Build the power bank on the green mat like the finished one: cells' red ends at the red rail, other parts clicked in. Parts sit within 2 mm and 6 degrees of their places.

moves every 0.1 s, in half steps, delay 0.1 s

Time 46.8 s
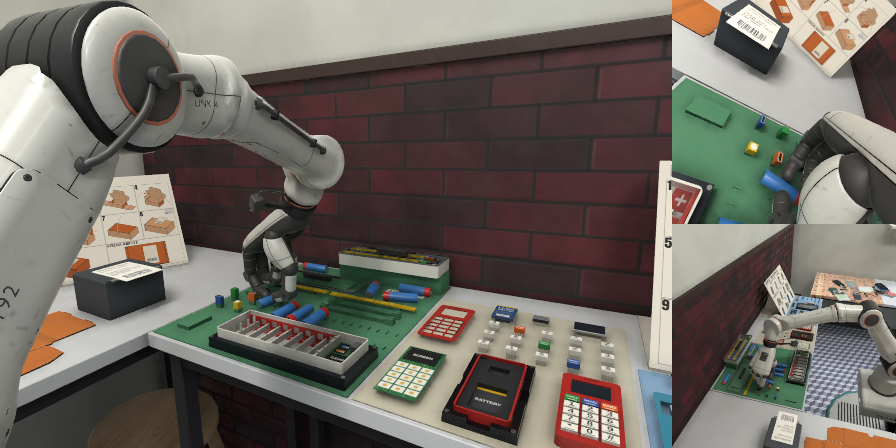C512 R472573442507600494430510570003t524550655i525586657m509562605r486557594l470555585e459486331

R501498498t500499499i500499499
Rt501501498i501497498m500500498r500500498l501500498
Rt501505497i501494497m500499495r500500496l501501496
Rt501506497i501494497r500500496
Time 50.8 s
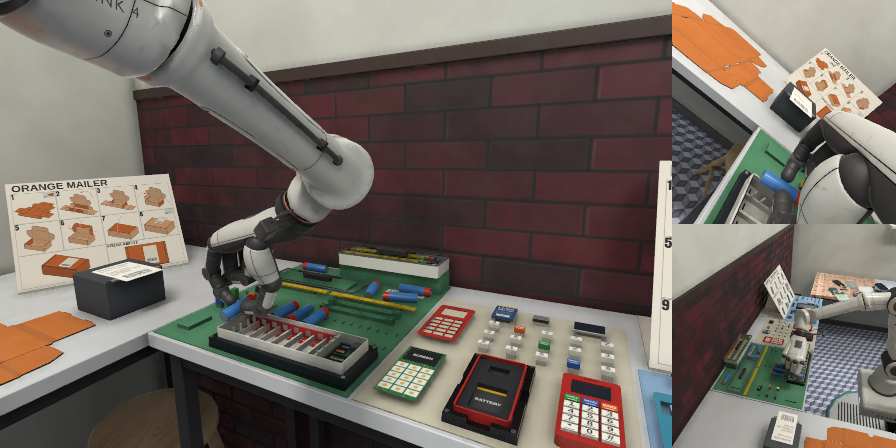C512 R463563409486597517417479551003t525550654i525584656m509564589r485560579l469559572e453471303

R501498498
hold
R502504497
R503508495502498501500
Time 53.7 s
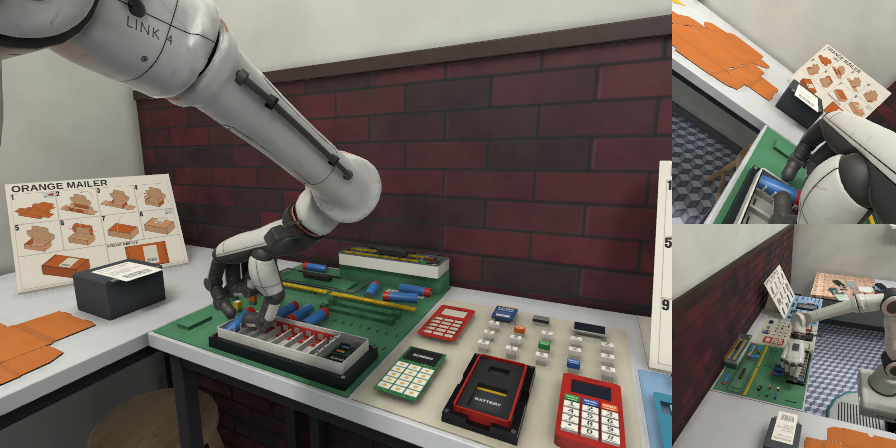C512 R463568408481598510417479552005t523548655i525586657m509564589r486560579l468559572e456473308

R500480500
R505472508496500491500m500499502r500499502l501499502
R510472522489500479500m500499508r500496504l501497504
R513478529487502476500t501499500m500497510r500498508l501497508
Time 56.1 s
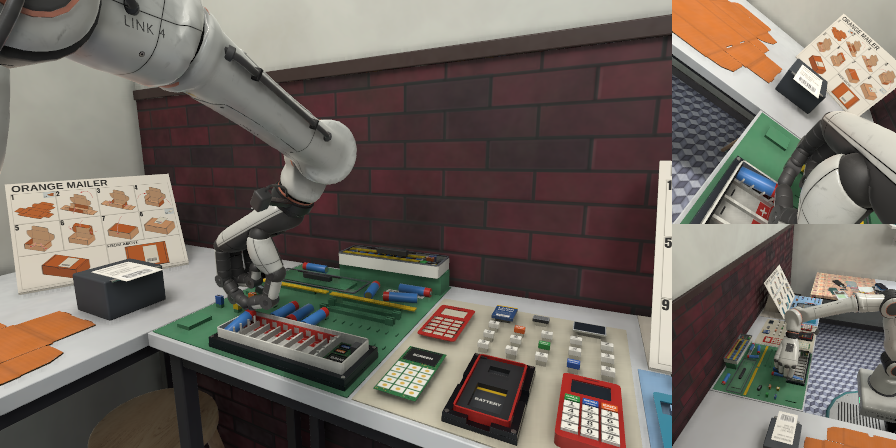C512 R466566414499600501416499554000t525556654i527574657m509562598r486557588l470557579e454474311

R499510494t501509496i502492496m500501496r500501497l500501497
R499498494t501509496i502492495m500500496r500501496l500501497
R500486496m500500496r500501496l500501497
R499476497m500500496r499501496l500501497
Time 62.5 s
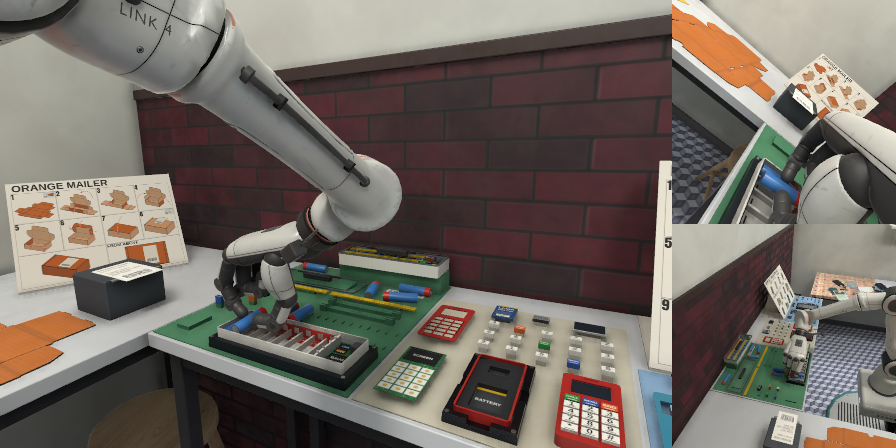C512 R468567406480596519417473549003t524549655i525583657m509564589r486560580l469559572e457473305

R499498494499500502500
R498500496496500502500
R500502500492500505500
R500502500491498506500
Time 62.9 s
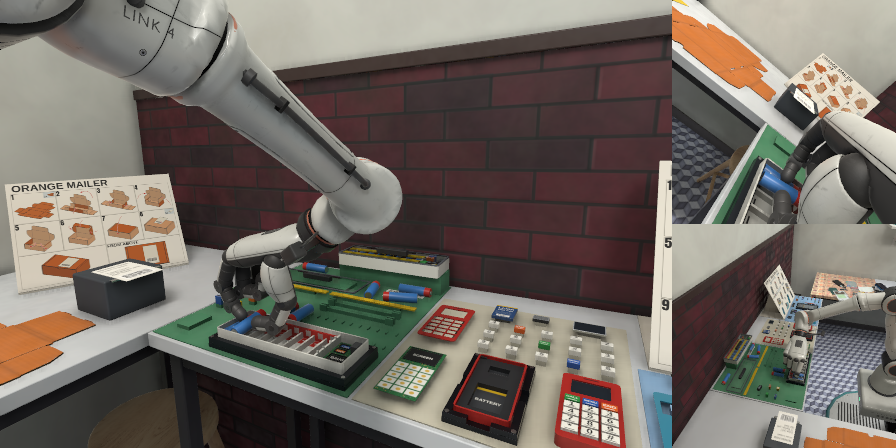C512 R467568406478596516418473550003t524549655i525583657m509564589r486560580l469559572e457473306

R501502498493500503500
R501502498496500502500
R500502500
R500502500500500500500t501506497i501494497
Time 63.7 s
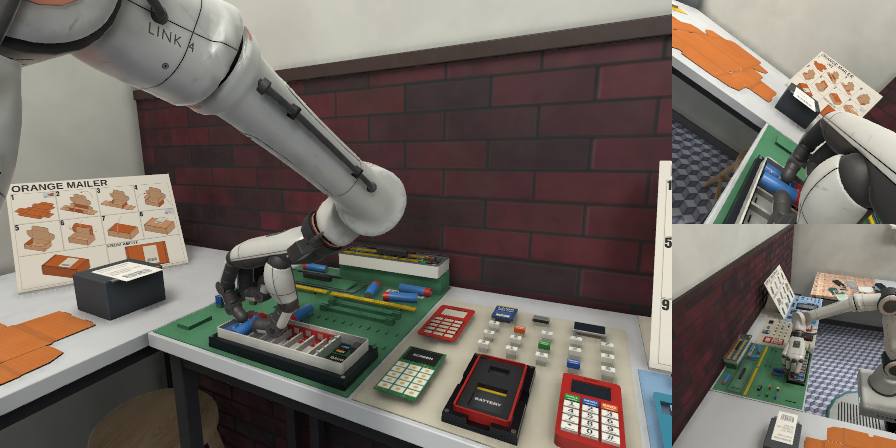C512 R468569406476596513418473551004t524548655i525583657m509564589r486560580l469559572e459474308

hold
Rt500499500i500501500
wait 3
R501484498500502500500t500498500i499502500
R504468500500506500500
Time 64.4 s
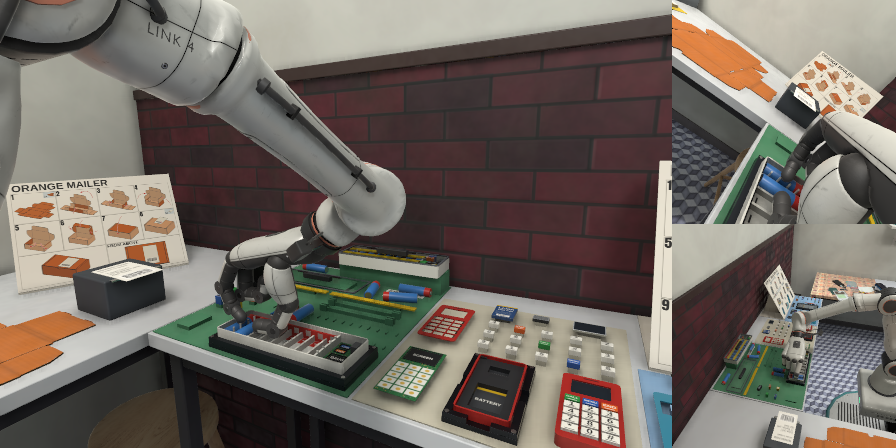C512 R467568406477596513418473551006t524548655i525585657m509564589r486560580l469559572e459474307

R514458508499520497500m500499505r500498503l500499502
R525464517498538496500m500499508r500499505l501497508
R534476528496558495500t500501500m500499508r500499505l501498505
R544490536495572492500i500499500m500500508r500499509l501497505
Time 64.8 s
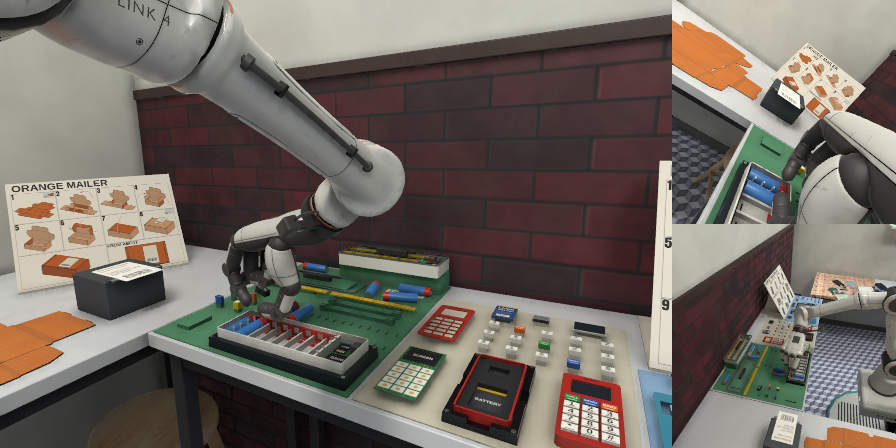C512 R472561409481597515430476567008t524546655i525587657m509563595r486559584l469557577e454471301

R545498534495576492500m500500503l501498504
R543498533494574494500m500500503r500499506
R539496529494564494500m500500503l501500503
R531496526497552493500
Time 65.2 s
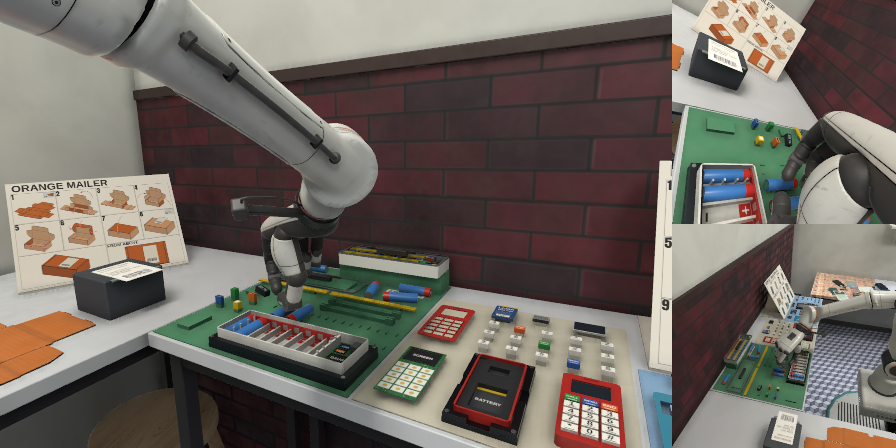C512 R482561417492599515475483595006t524547655i525587657m509562601r486557593l470555582e448469294

R529498522497546493500m500500503l500501502
R527498521498544496500
R524496522498540496500m499500502
R522496518497536498500
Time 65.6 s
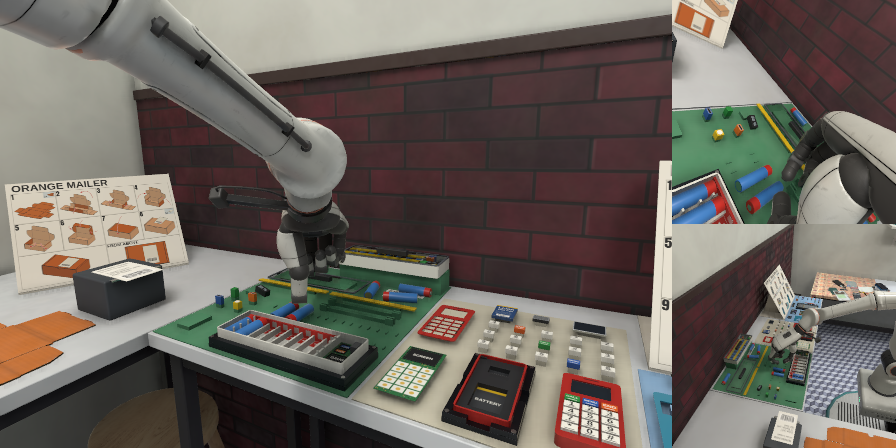C512 R488561421498599513509487599006t524547655i525587657m509562604r486557593l470555584e447469294

R520498517497536498500m500500501
R520500517497534498500
R521498520497534498500
R521498520496536500500
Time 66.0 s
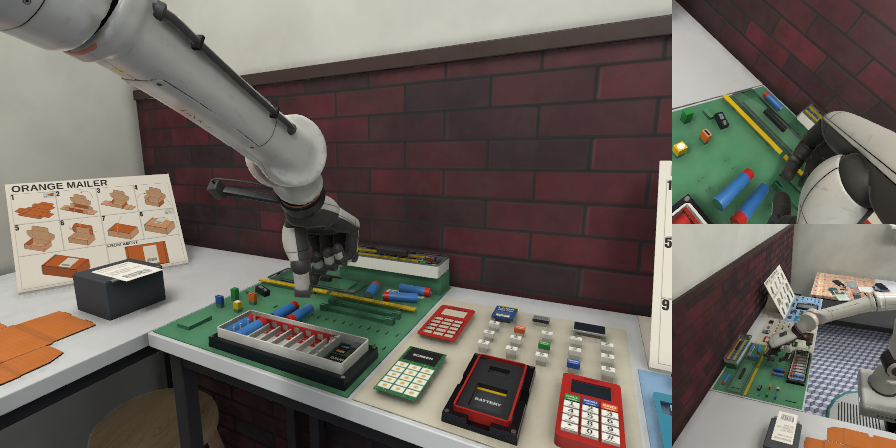C512 R492561425500600510531491594006t524547655i525587657m509562605r486557593l470555584e447469296

R523498519496538500500
R523498519496538500500
R529498522496546500500
R538500530494560501500
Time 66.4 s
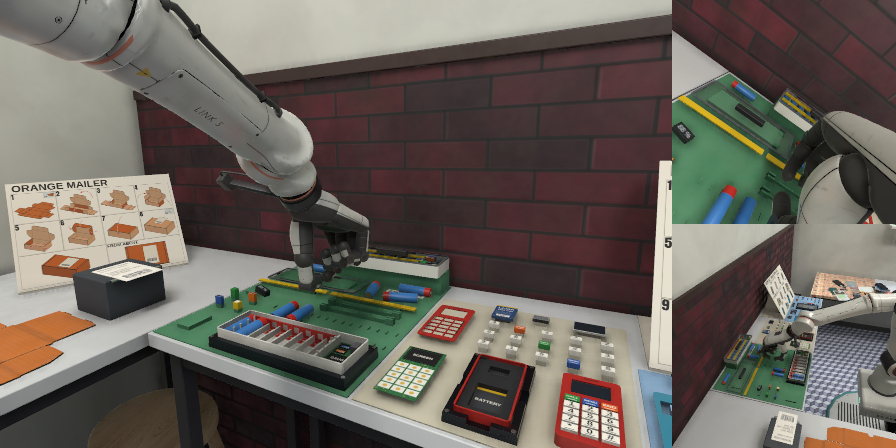C512 R498561429501600505560495580006t524547655i525587657m509562605r486557593l470555584e448471305

R544500536493570503500
R548498541494574506500
R549498539494574506500
R542500535494568506500
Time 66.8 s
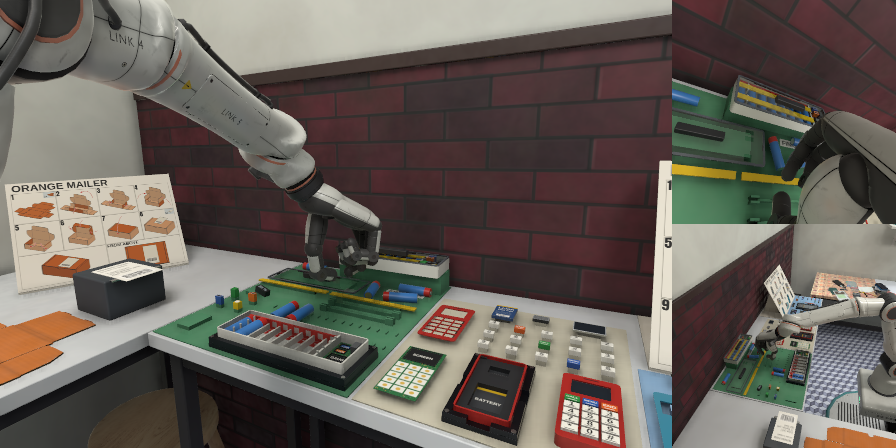C512 R508561437497600502592502539006t524547655i525587657m509562605r486557593l470555584e452480324

R538502530497562505500
R534504525498554503500
R529510522498546503500
R525512520500540504500
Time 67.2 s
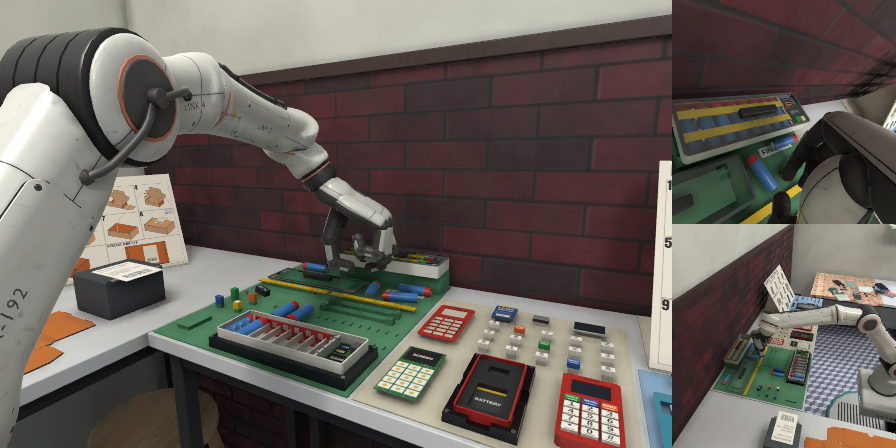C512 R515561444493600502600507495006t524547655i525587657m509562605r486557593l470555584e457495342

R525516517500538504500
R522526514500532504500
R514532511500524504500
R507520504501512503500
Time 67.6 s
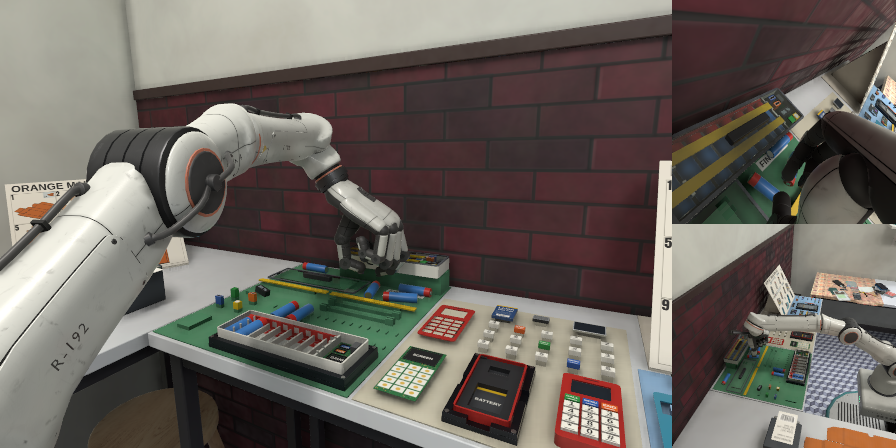C512 R520566448490599504595510470006t524547655i525587657m509562605r486557593l470555584e462513354

R503506499500504500500
hold
hold
R499508497499498502500
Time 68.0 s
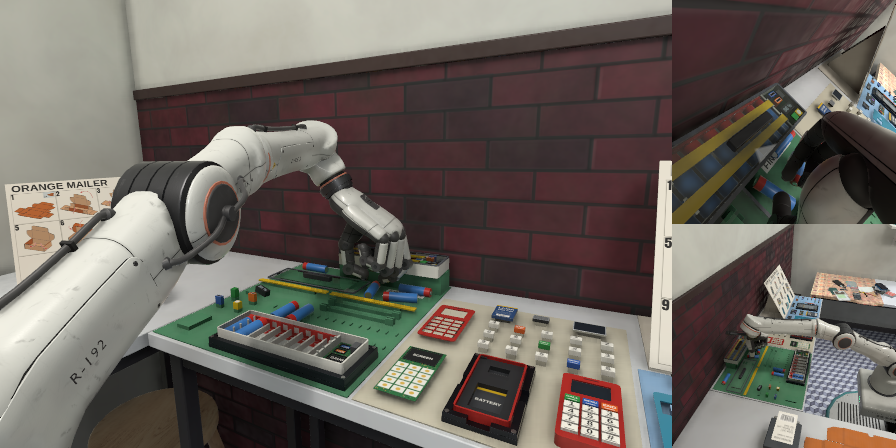C512 R520567449490599505593511466006t524547655i525587657m509562605r486557593l470555584e463515355

R498520499
R499526497
R499522497
R499510497
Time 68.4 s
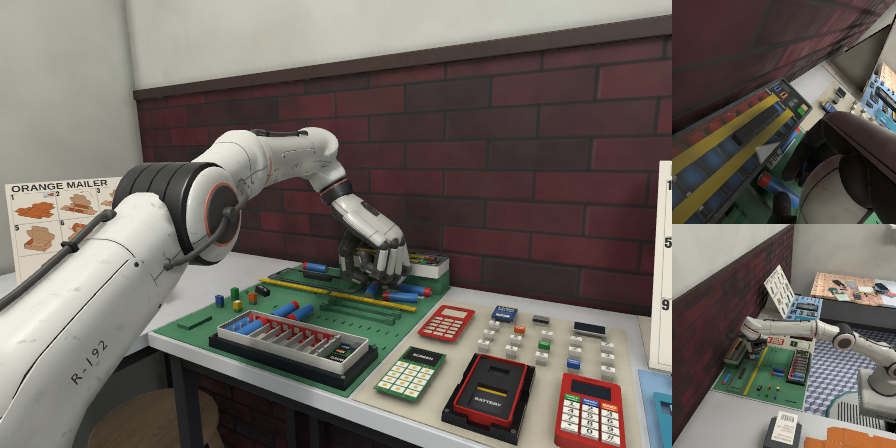C512 R520572449489599504594511467006t524547655i525587657m509562605r486557593l470555584e463514354

hold
hold
Rt500502500i500496499
Rt500505500i501494499
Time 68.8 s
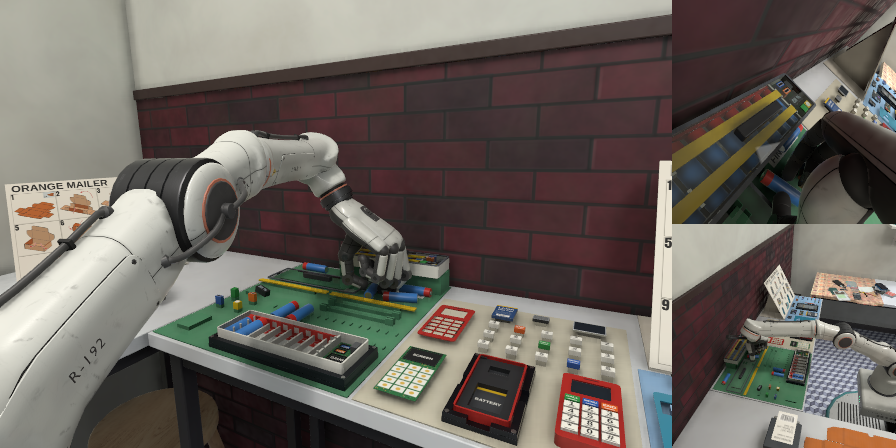C512 R520573449489599504594511467006t524547655i525587657m509562605r486557593l470555584e462514354

hold
Rt500499500i500499500
Rt501502498i501497498m500500499r500500499l500500499
Rt501504497i501495497m500499495r500500496l501500496
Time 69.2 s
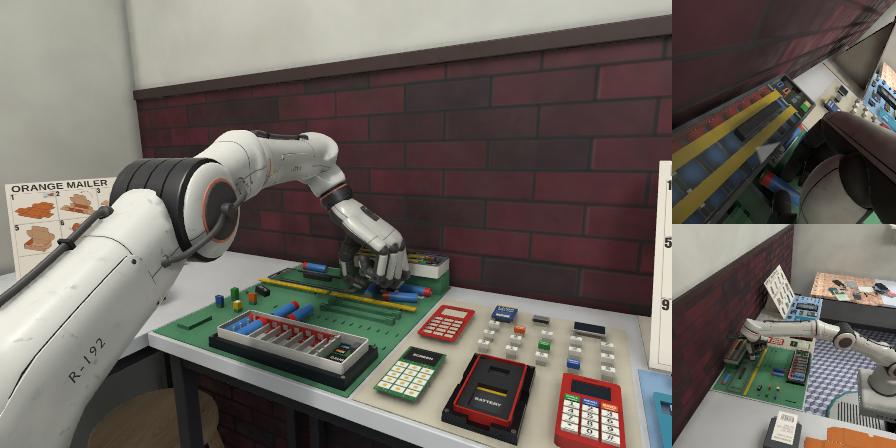C512 R520573449489599504594511467002t524549655i526583657m509562605r486557593l470555584e462514354

Rt500503498i500497498
Rt500504498i500496498m500500495r500500496l501501496
Rt501505498m500500496r499500496l500501497
Rt501506498i501495498m500500496r499501496l500501497
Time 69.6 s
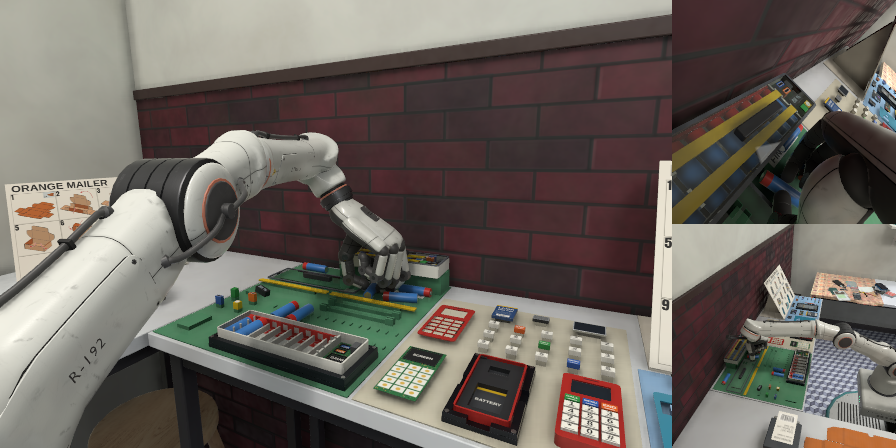C512 R520573449489599504594511467002t524549654i526583656m509561599r486557588l470556580e462514354

Ri501494498m500500496r500501496l500501497
hold
Rt501508497i501493497m500501496r500501497l500501497
R500490496
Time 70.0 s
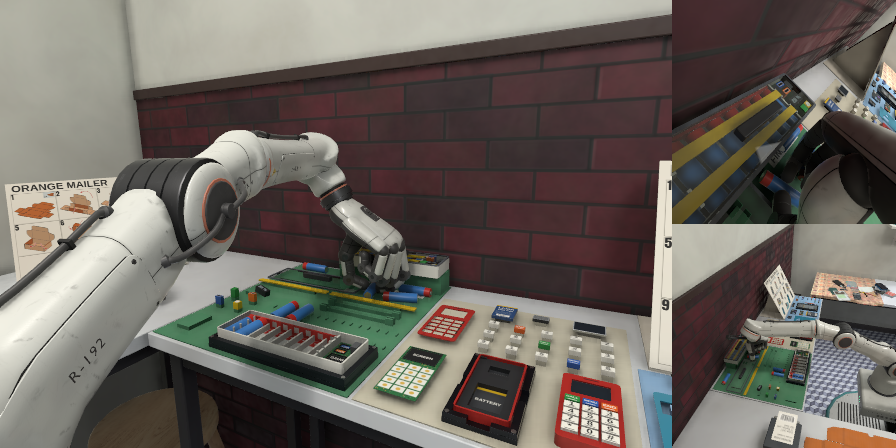C512 R520573449489599504594511467002t524549655i526583657m509561595r486558584l469557576e462514354

R500474496m500501497r499501497l500501497
R490456487502502501500m500501497r499502498l500501498
R471444471502504501500
R457450455503506502500m500501499r500502499
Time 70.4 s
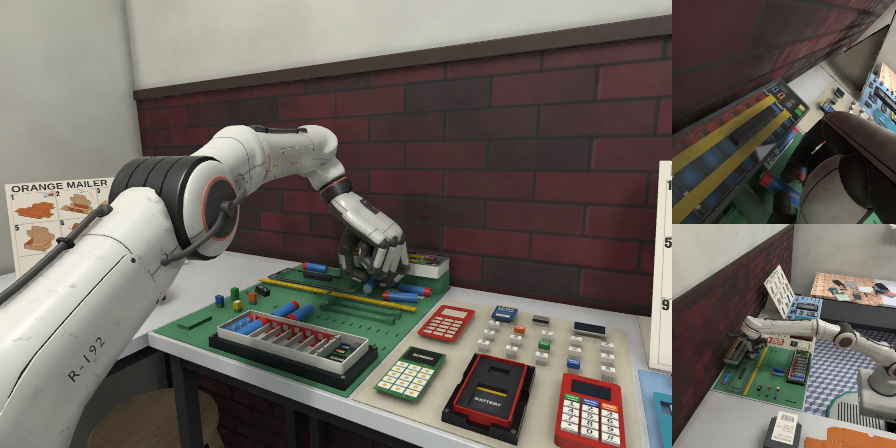C512 R519568448489599504593512466002t524549655i525583657m509563590r486559581l469559573e462512353

R449470445503506502500
R446490439503506502500
R439496435503508502500
R427496424505510503500
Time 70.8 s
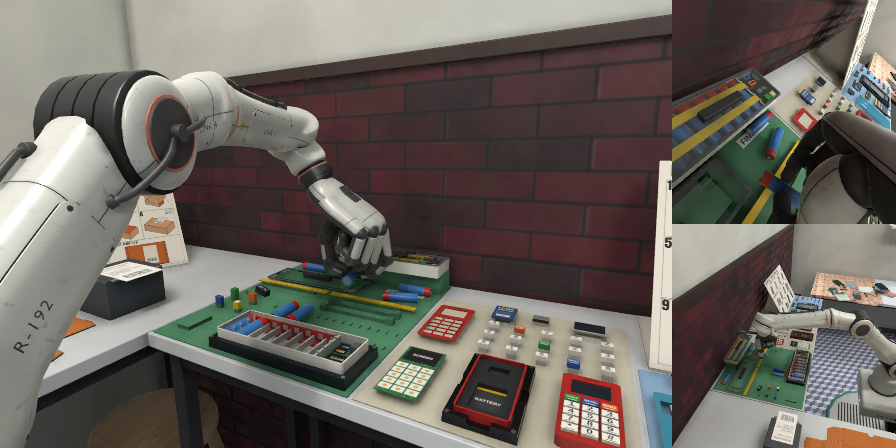C512 R507562436488599509591514462003t524549655i525583657m509564589r486561580l469559573e454489336

R417498414505512503500
R409498404505512503500
R405498399505512503500
R409498404504512505500
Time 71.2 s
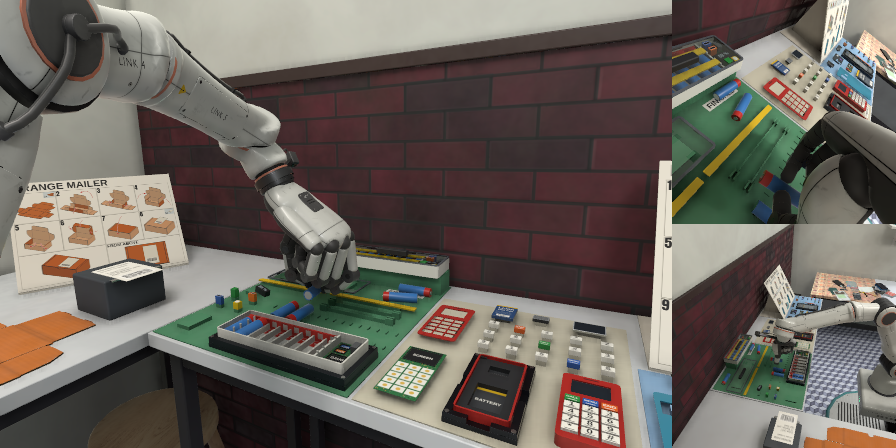C512 R488562417488598516587518455003t524549655i525583657m509564589r486561580l469559573e445474315

R421500419502512504500
R442506441501508503500
R465510462500504504500
R485508482498502503500
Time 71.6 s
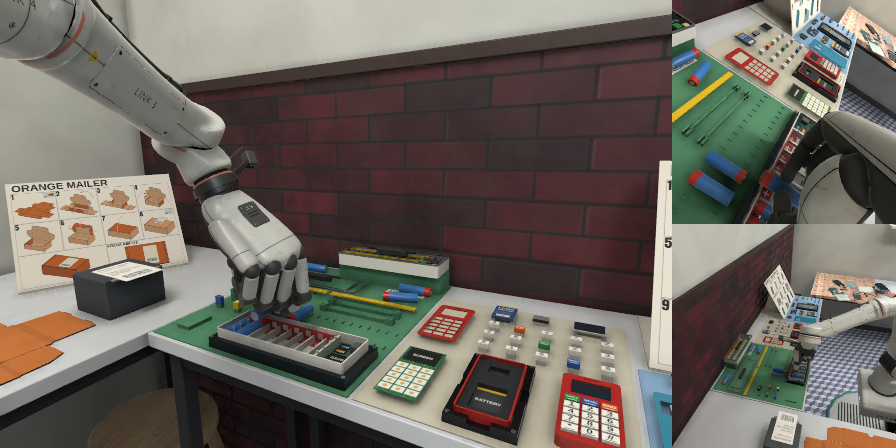C512 R473563402488597521584521450003t524549655i525583657m509564589r486561580l469559573e441470301

hold
hold
hold
hold
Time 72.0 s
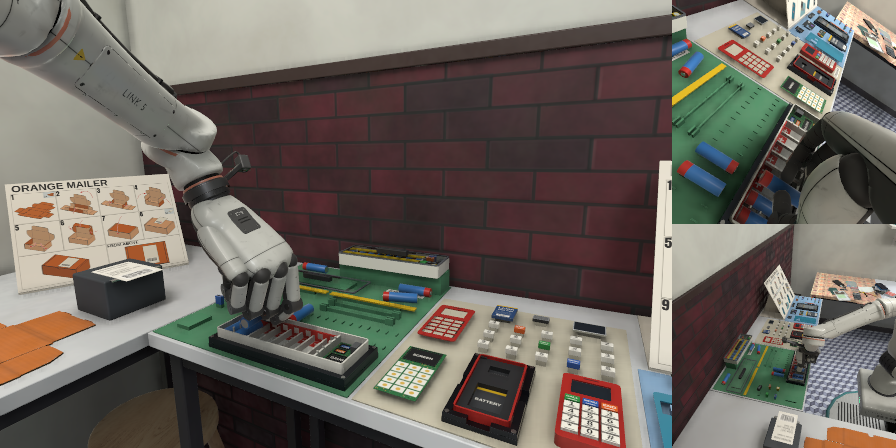C512 R472563401487597520583522449003t524549655i525583657m509564589r486561580l469559573e441470301

hold
R500502500
R500508500
R501516498
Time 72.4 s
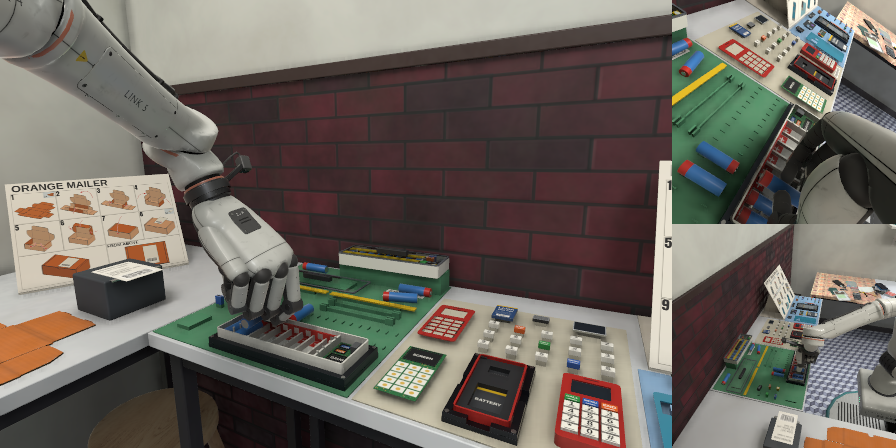C512 R471564401487597520583522449003t524549655i525583657m509564589r486561580l469559573e441470302

R501522498
R500516496
R497504493
R497498493499500502500
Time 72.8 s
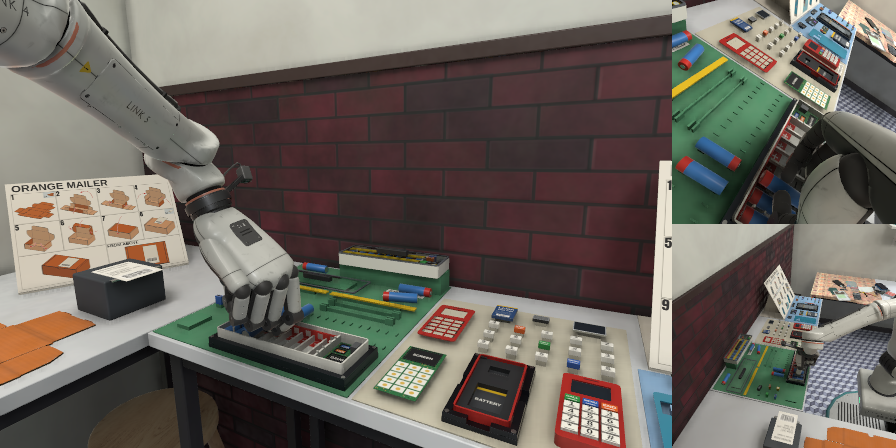C512 R472568401487597520583521449003t524549655i525583657m509564589r486561580l469559573e441470303

R499498497496500502500
R501502498492500505500
R501502498491500506500
R502502501492500505500
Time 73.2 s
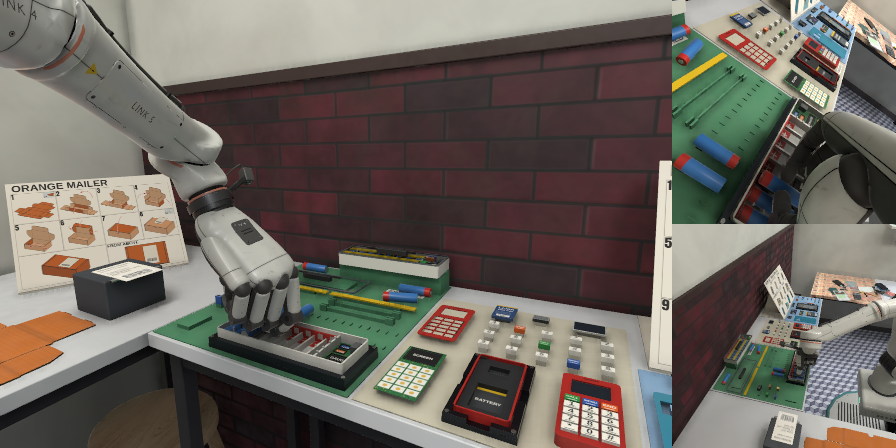C512 R471568401484598515583522448003t525549655i525583657m509564589r486561580l469559573e442471305

R503502499
R503504499
R501504498t500506497i501494497
Rt500502499i500498499
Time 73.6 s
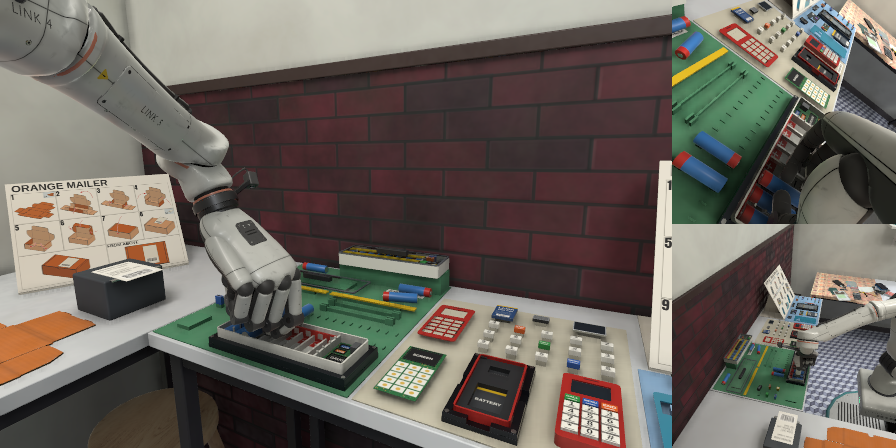C512 R471569401483598513582521448003t524549655i525583657m509564589r486561580l469559573e442471307

R501500498t500499500i500501500
Rt500498500
Ri500502500
hold
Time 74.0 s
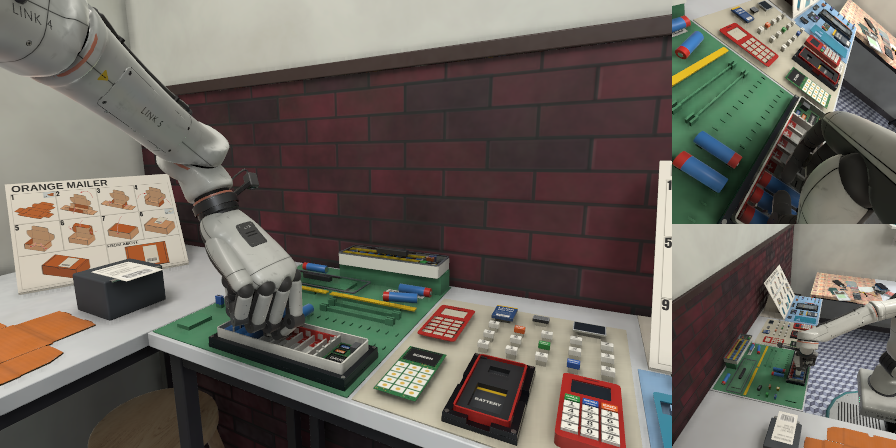C512 R471570401483598514582521448005t524548654i525584657m509564589r486561580l469559573e442471307

hold
hold
R500482500t501497501i500501500
R502464508496500495500
R507456535489500484500t500499500i500501500m500499505r500498503l500499502
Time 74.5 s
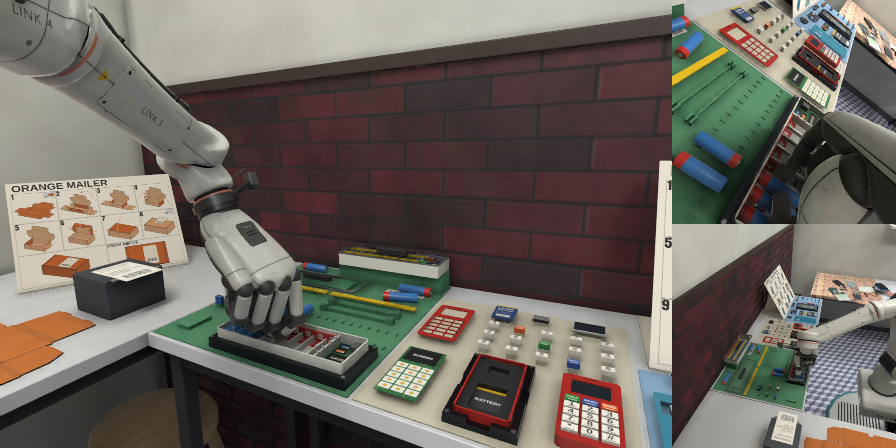C512 R471567401484598513583521448007t525546655i525585657m509564589r486561580l469559573e442472307

R512464561480500471500m500498510r500499505l500499505
R513484574476500466500m500498511r500499505l501498504
R513504574476502466500t500501500m499500508r500498509l501498507
R513516571478502468500m500499504
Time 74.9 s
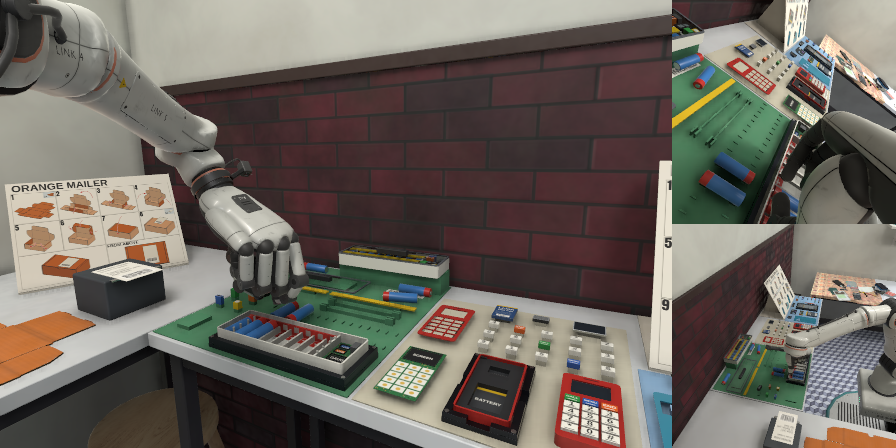C512 R475561413504600499584496446007t525546655i525586657m509561600r486559586l469557577e440483330

R510524560483500471500m500500503r500499506l500501504
R508532547486500477500m500500503l501500502
R507526528491500485500l501500502
R504512509
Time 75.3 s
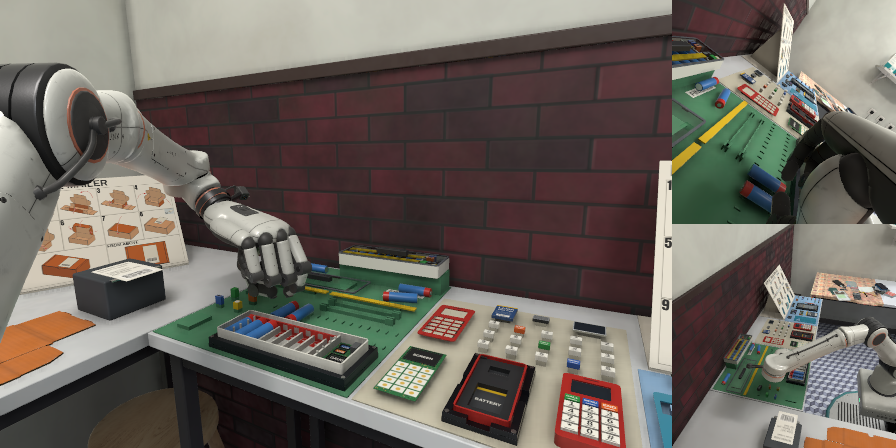C512 R478567425522596485581473447006t525547655i525586657m509561605r486557593l469556583e437498347

R502500501l500499501
hold
hold
R501506498
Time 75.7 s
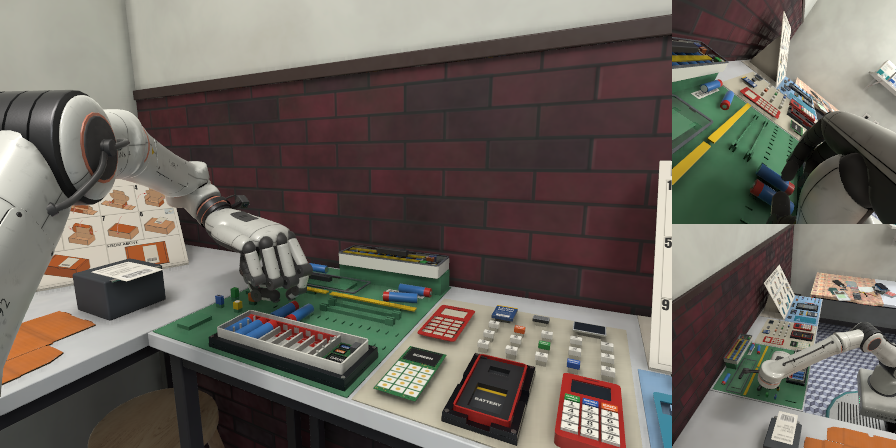C512 R478567426524596484580472447006t525547655i525586657m509561605r486557593l469555584e437498347

R501516498503500499500
R501524498
R499524497
R499516497
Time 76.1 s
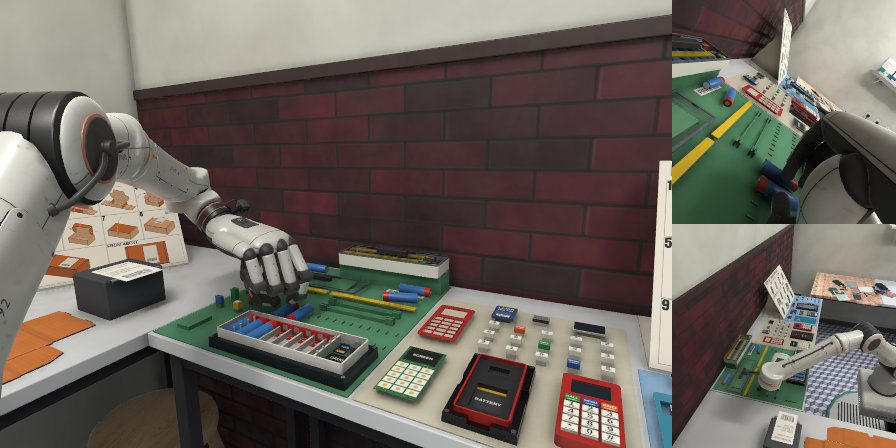C512 R478572426524596485580472447006t525547655i525586657m509561605r486557593l469555584e437499348

hold
hold
Rt499501500i500498500
Rt499505500i500495500
Ri500494500
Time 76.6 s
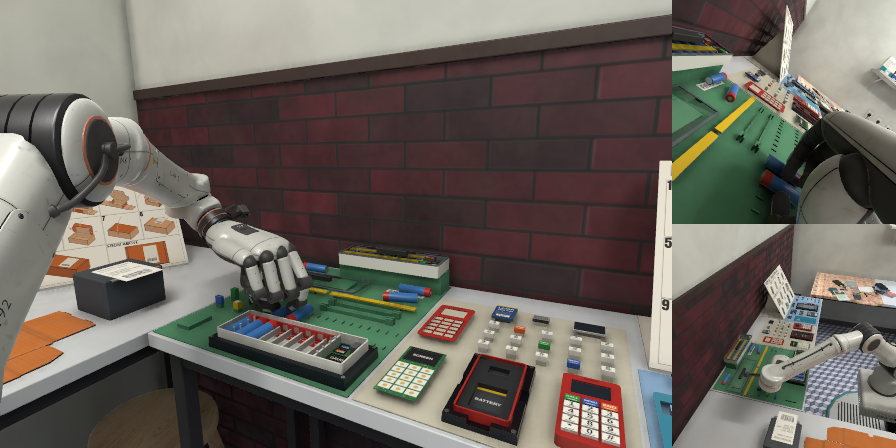C512 R478573426524596485580472447005t525547655i525585657m509561605r486557593l469555584e437499348

Rt500504500i500499499
Rt501500499i501497498l501500500
R501500498t501503498i501495497m500501497r500500498l501500498
Rt501506497i501492497m500499495r500500496l501501496
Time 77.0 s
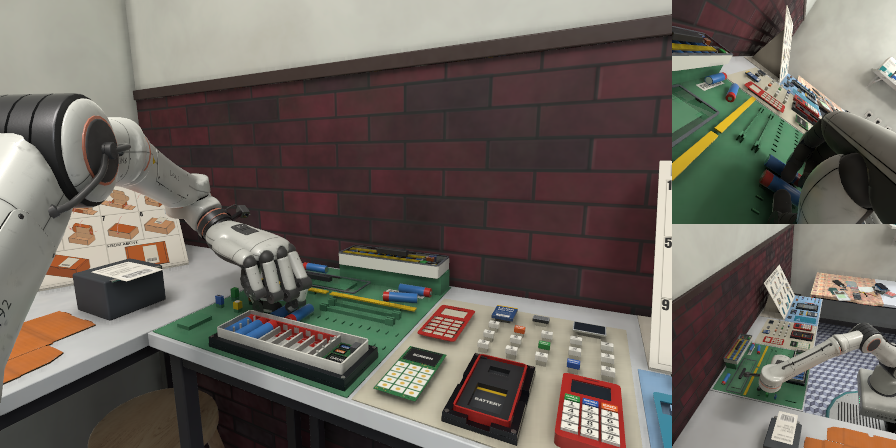C512 R478573426524596485580472447001t524550655i526584657m509561605r486557593l470555584e437499348

Rt501507497i501492497m500500495r500500496
Rm500500495r500500496l501501496
Rm500500496r500500496l501501497
Rm500500496r500501496l501501497
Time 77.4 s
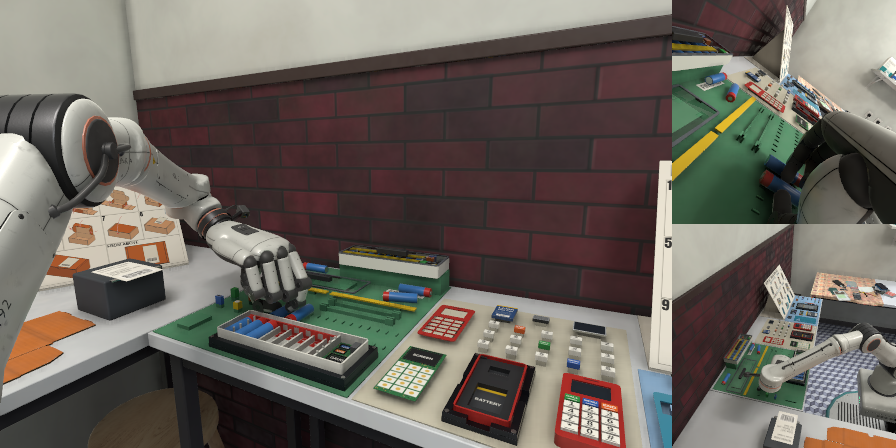C512 R478573426524596485580472447001t524550655i525583657m509562599r486557589l470557580e437499348

Rm500500496r500501496l500501497
R501490498m500500496r500501496l500501497
R500478496m500500496r499501496l500501497
R501458484504498505500
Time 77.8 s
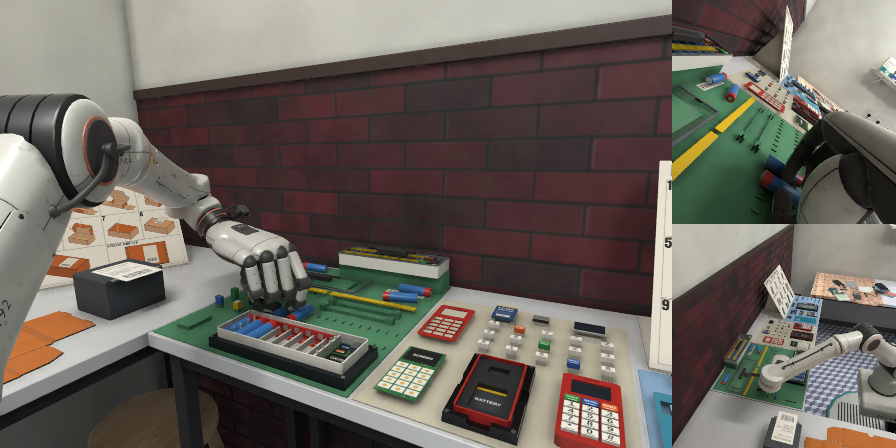C512 R478572426524596485580472447001t524549655i525583657m509562593r486558583l470558575e437498347

R501444468512498512500m500502498r499502498l500501498
R502448447517498518500
R500470434521498523500m500502498r500502498
R500484427524496526500
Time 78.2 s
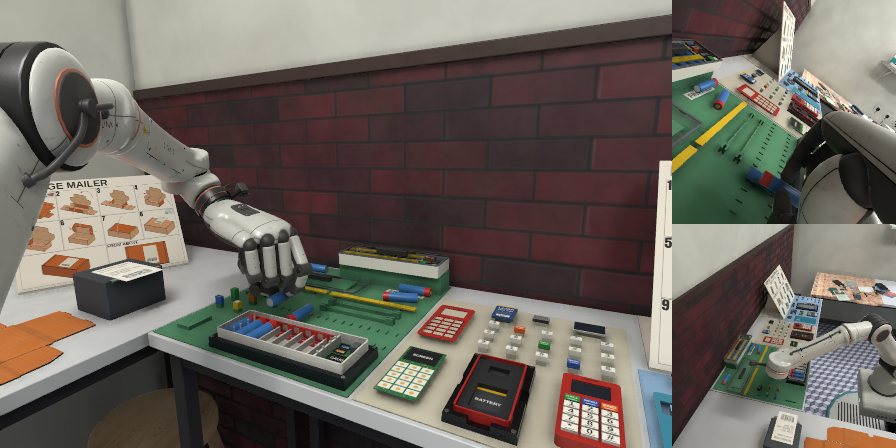C512 R478563420517598493583482447002t524549655i525583657m509563590r486560581l469559573e438488336

R500490423525498527500
R501494418526498530500
R501502430522500525500
R500508451516500517500
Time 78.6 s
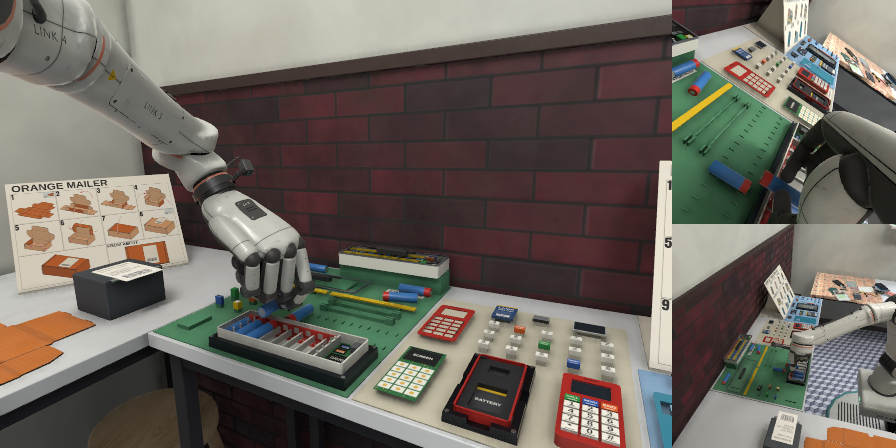C512 R477562403494599515584513448003t524549655i525583657m509564589r486561580l469559572e441471304

R499508471508500510500
R500502488
R499500497499500502500
hold
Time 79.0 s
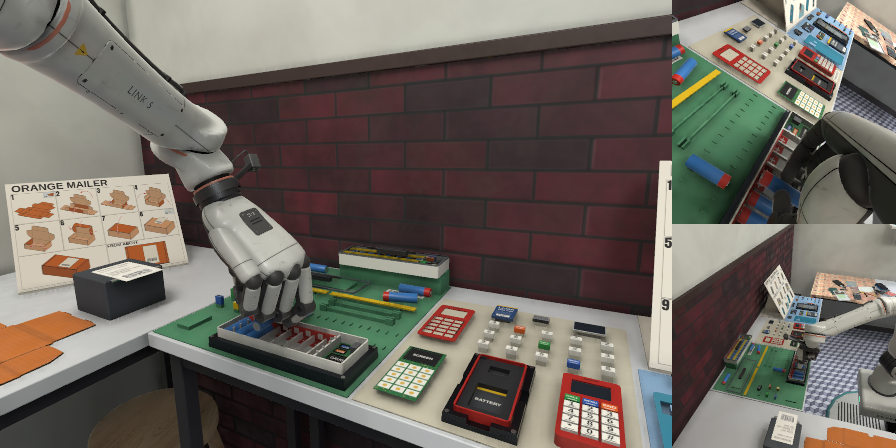C512 R476563398488597521583522449003t524549655i525583657m509564589r486561580l469559572e441469299

R501498498
hold
hold
R504498498
hold
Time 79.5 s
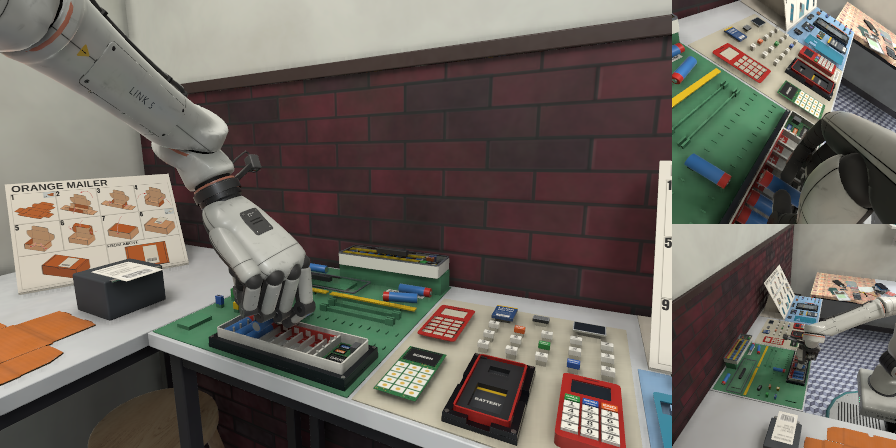C512 R476563398487597521583522449003t524549655i525583657m509564589r486561580l469559572e442469299

hold
hold
R499502497
R499508497500502500500
R499516497
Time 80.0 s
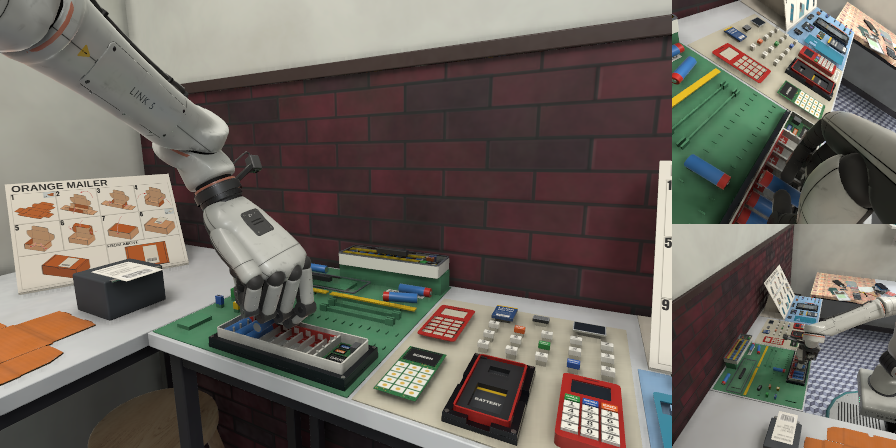C512 R476564398488597521583522449003t524549655i525583657m509564589r486561580l469559572e442469299

R499522497
R498516496
R499504494
R499498494499500502500
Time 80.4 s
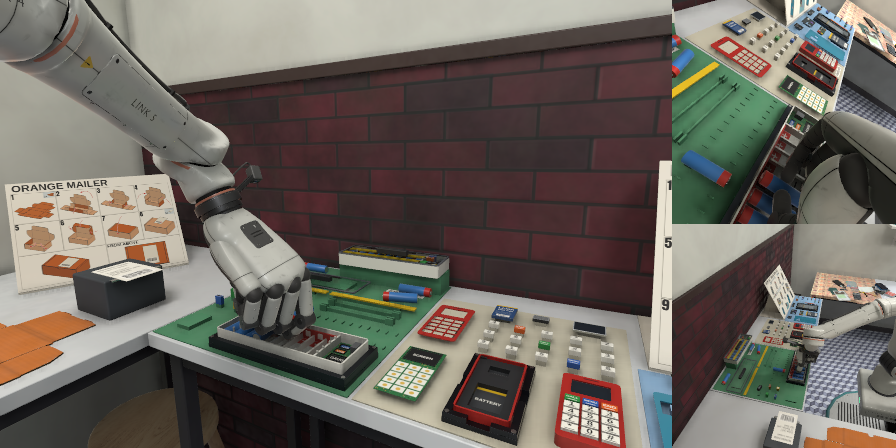C512 R476568398488597520583521448003t524549655i525583657m509564589r486561580l469559572e442469300

R499498497496500502500
R500502500492500505500
R501502498491500506500
R503502499492500505500
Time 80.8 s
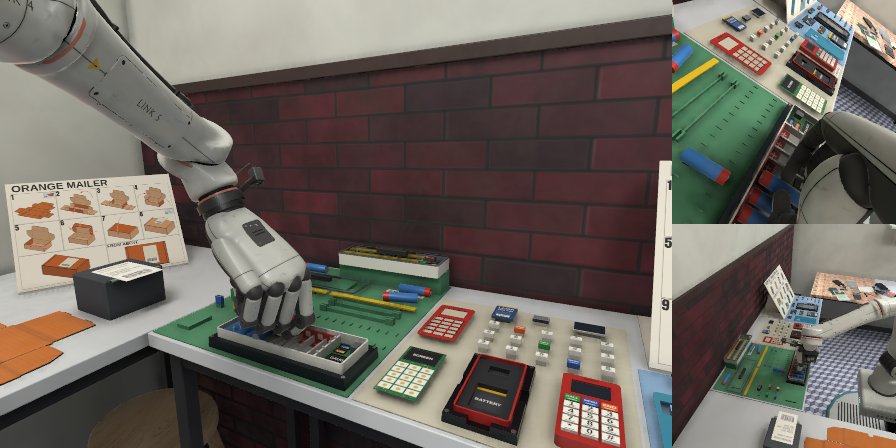C512 R476568398484598516582522447003t525549655i525583657m509564589r486561580l469559572e442470303

R503502499
R501504498
R501506498t500506497i501494497
Rt500502499i500498499
